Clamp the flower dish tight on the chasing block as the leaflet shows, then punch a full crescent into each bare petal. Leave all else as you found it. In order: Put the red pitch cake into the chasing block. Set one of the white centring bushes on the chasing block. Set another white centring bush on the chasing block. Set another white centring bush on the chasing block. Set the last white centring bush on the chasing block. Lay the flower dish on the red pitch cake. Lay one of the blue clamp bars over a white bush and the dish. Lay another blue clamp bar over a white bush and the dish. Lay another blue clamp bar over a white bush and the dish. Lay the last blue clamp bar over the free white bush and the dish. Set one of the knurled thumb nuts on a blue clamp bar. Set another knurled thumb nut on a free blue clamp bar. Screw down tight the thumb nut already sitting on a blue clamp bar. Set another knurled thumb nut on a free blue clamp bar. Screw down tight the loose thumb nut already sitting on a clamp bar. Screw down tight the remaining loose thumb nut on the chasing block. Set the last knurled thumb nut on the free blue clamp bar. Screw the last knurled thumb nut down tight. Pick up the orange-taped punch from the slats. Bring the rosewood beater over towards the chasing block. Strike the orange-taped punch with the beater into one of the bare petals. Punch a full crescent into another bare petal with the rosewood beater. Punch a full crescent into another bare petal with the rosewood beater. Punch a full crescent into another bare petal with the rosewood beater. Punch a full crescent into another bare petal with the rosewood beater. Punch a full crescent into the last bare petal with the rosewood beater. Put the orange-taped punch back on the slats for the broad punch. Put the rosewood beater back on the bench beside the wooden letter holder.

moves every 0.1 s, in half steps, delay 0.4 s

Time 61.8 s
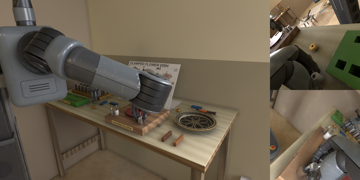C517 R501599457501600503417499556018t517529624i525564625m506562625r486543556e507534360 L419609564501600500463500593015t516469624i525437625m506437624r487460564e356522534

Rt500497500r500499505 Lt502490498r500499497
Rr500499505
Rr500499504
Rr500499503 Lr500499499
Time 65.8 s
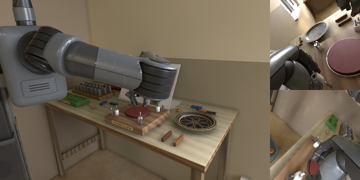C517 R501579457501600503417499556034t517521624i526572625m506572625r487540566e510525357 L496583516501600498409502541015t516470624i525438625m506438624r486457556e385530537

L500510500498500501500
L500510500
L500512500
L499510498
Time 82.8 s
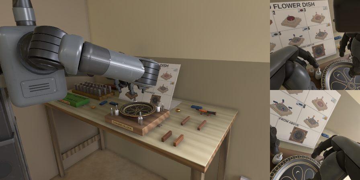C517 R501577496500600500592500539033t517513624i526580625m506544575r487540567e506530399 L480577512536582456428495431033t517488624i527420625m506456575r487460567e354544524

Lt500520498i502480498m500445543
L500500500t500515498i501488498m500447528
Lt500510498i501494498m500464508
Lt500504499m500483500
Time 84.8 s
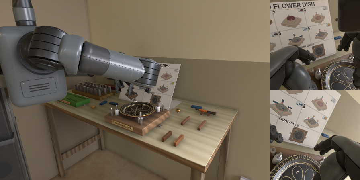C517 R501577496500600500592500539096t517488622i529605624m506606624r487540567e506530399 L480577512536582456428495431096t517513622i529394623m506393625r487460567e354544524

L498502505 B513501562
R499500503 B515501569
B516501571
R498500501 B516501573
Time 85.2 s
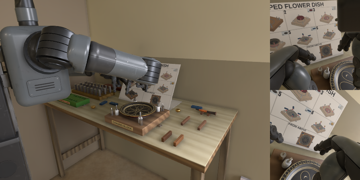C517 R496576506500600501589500547096t517487622i529605624m506607624r487540567e508530406 L474577520540582459434495425096t517513622i529394623m506393625r487460567e349544523

B516501570
B515501565
B512501554
R501498497 B509501542
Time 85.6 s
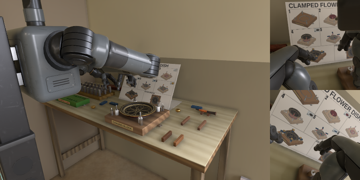C517 R479577529500600500577500564096t517487622i529605624m506607624r487540567e511530433 L455577538547582468450495413096t517513622i529394623m506393625r487460567e332544515

R502498495 B506500528
R505498496 L503498497 B503500513
hold
hold
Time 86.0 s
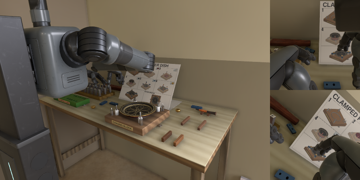C517 R460577546500600500564500577096t517487622i529605624m506607624r487540567e509530459 L435577551552582477467495406096t517513622i529394623m506393625r487460567e318544505

hold
L500500500
hold
hold
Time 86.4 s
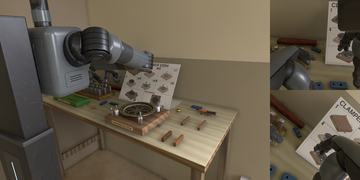C517 R456577549500600500561500579096t517487622i529605624m506607624r487540567e508530466 L431577553553582479471495404096t517513622i529394623m506393625r487460567e315544501

hold
R500504500t500503501i500499500m500499500 L498500501
R498528501t500513502i499494501m500493500 L484502514
R497556499t500518502i499489501m500488500 L466504531500502500500
R496580499t500515501i499490500m500488500 L450506545500504500500
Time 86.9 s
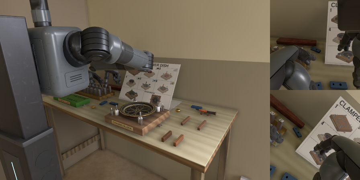C517 R456577549500600500561500579096t517487622i529605624m506607624r487540567e508530466 L431577553553582479471495405096t517513622i529394623m506393625r487460567e315544502

R496590501t500511500m500488500e485530495 L440506553500504500500
R496580499500498500500t500511500i499493499m500488500 L437508556
R497558499i499491499m500488500 L441506555500504500500
R497530499i499490499m500488500 L454504544
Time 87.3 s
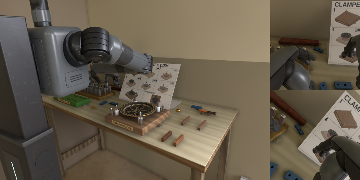C517 R456585549500600500561500579079t517501624i528595626m506598624r487540567e508532465 L426578557553582479470495405096t517513622i529394623m506393625r487460567e313542501

Rt500503500i499489500m500490500 L467502533
R502502499t500502500i500495500m500495500 L482502515
Rt500502500i500495500m500497500 L493500505
Rt500503500
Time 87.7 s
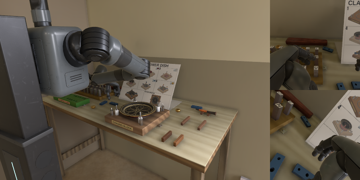C517 R455600549500600500561500580054t517513624i527584625m506583624r487540567e504538464 L413579569552582477467495406096t517513622i529394623m506393625r487460567e308531501

R500498500t500499500i500499500m500499500
Rt500504499i500498500m500497500r500500499
Rt500502499i500499500m500499500r500500499
Rt500504500m500499500
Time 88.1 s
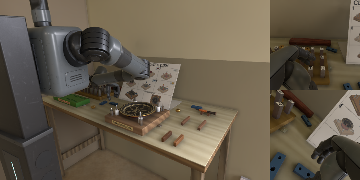C517 R455601549500600500561500580044t517515624i526576624m506576624r487540567e504539464 L410580572552582477467495406096t517513622i529394623m506393625r487460567e307527502

Rt500501500m500501500r500500501
Rr500500501
Rt500499500
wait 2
R500516500502500499500t500501500
R501532502t500507500i500497500m500497500r500500499
R501536502t500501500i500499500m500499500
R500532500t500507499i500497500m500496499r500500498
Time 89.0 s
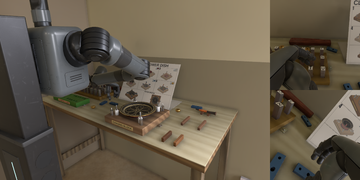C517 R455600549500600500561500579039t517519623i526575624m506575624r487540567e504539464 L410580572552582477467495406096t517513622i529394623m506393625r487460567e307527502

R499530498t500499500i500499500m500499500r500500501
R500526500r500500501e494504502
R500514500
hold
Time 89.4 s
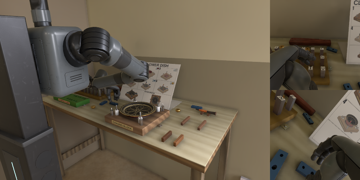C517 R455606549500600501561500579034t517522623i526573624m506573624r487540566e503541464 L410580572552582477467495406096t517513622i529394623m506393625r487460567e307527502

hold
Rt500502500i500498500m500498500
Rt500508500i499492500m500492500
Rt500501500i500499500m500499500
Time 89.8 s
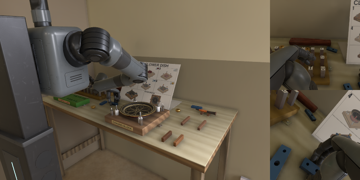C517 R455611549500600501561499579033t517522623i526572624m506572624r487540567e501542464 L410580572552582477467495406096t517513622i529394623m506393625r487460567e307527502

Rt500506499i500498499m500497499r500500499
Rt501511497i500495499m500495498r500500497
Rt501516496i499492499m500492498
Rr500500497
Rr500500497
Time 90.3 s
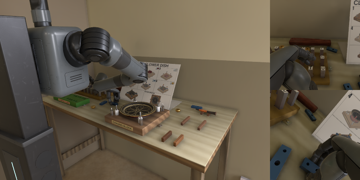C517 R455611549500600501561499579026t517526623i525568624m506568624r487540567e501542464 L410580572552582477467495406096t517513622i529394623m506393625r487460567e307527502

Rt501513497i499493498m500493498r500500497
Rr500500497
Rr500500497
hold
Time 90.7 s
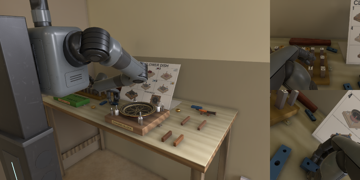C517 R455611549500600501561499579020t517530623i525566625m506566624r487540563e501542464 L410580572552582477467495406096t517513622i529394623m506393625r487460567e307527502

Rr500501497
R500496500 L503500497502504499500t500497501i499507501m500503500
R500472500 L513508493507520502500t500492502i499512501m500509500
R502442499t502514496r500501499 L523516488514536504500t500488502i499515501m500512500
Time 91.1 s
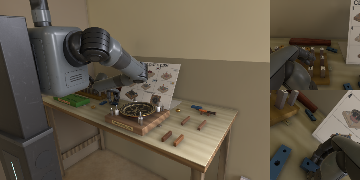C517 R455611549500600501561499579019t517530623i525566624m506565624r487540560e501542464 L410580572552582477467495406096t517513622i529394623m506393625r487460567e307527502

R506418492 L531520485519550506500t500489501i499512500m500512500
R511412477500498500500e536466494 L536522481524558507500t500489500i499512500m500512500
R520426459500488500500e553464475 L538522480525560506500t500491499i499512500m500512500
R527450444498474501500 L539524478524560507500t500490500i499512500m500512500
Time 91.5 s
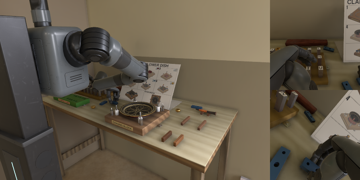C517 R455607549500600501561499579019t517530623i525566624m506566624r487541557e502542464 L411581571549584475457498410090t517508623i528404625m506398625r487460567e307527503

R528470441497458499500 L539524478524560508500t500489500i500505500m500512500
R529484443499446498500 L539524478524560508500t500489500i500504500m500505500
R531490436500440500500 L537524479524560507500t500492500m500505500
R536492426498438501500e566448405 L537524479525560506500t500498500m500503500
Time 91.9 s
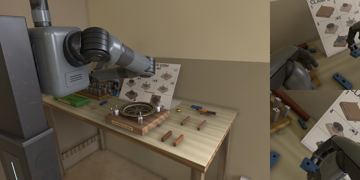C517 R458591543500600501555499583019t517530623i525566624m506565624r487542557e510535461 L419586567533590472424508436061t517494624i527419625m506414625r487460567e313528510

R539492417498436501500e559438397 L537524479525562506500t500501500i500501500m500501500
R540492414499438503500e547434392 L536524477524560507500t500496499i500503499m500503499r500500499
R544494413499438503500e533426395 L536524477524560507500t500498500i500501500m500501500r500500499
R544494413498438501500e521418404 L534524477524558507500t500497500i500502500m500502500
